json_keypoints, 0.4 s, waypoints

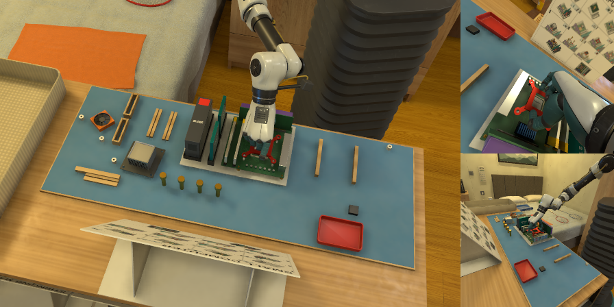R 393 -427 58, -2 11 -99, 94 -35 -6, 33, tips 16 14 111, 15 79 110, 7 45 63, -10 43 57, -22 42 52. Base. Camera 1093 -677 1113, -54 12 -83, 15 99 5
{"arm": {"points": [396.0, -440.4, 177.3, 368.4, -417.9, 59.7, 418.1, -436.3, 56.5], "thumb": [15.6, 13.9, 110.5], "index": [15.5, 78.8, 109.8], "middle": [6.6, 45.1, 63.3], "ring": [-10.2, 42.6, 56.6], "little": [-21.7, 41.6, 51.7]}, "base": [0.0, 0.0, 0.000]}

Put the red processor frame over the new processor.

{"arm": {"points": [396.5, -440.1, 167.3, 376.0, -420.3, 49.2, 411.5, -433.4, 46.9], "thumb": [16.1, 23.1, 108.8], "index": [16.4, 70.9, 108.1], "middle": [6.6, 45.2, 63.2], "ring": [-10.3, 42.8, 56.2], "little": [-21.3, 41.6, 51.8]}, "base": [-0.1, 0.0, 0.000]}
